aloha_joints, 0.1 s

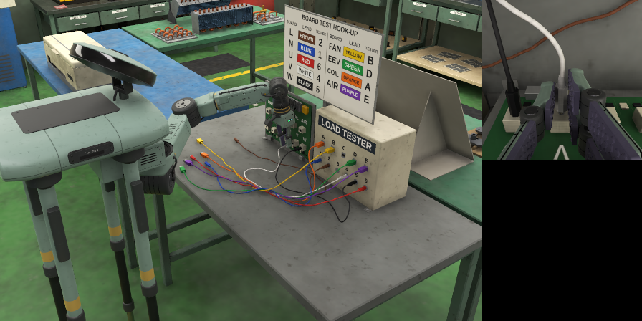R joints -50 101 78 83 -94 -94 -34, 829 76 940, 19 0 -98, 1 100 0, 12. Torso joints 600. Base. Camera -328 -1395 1900, 47 74 -49, 84 -54 -2
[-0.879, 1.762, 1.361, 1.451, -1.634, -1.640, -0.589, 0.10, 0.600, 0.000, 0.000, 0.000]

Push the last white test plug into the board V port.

[-0.867, 1.756, 1.362, 1.432, -1.612, -1.619, -0.580, 0.00, 0.600, 0.000, 0.000, 0.000]
